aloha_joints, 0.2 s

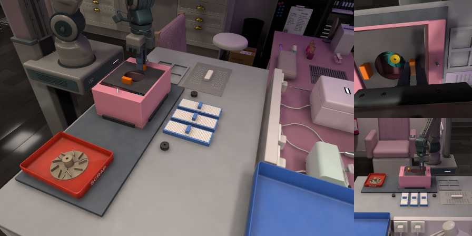R joints -22 15 -43 117 12 54 -27, 447 -107 1001, -4 1 -100, 1 100 1, 11. Torso joints 499. Base. Camera 803 -760 1399, -24 72 -65, 94 35 5
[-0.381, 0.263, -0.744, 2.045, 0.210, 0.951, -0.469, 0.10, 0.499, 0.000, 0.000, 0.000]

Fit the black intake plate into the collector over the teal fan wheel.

[-0.385, 0.250, -0.744, 2.069, 0.213, 0.910, -0.470, 0.00, 0.499, 0.000, 0.000, 0.000]
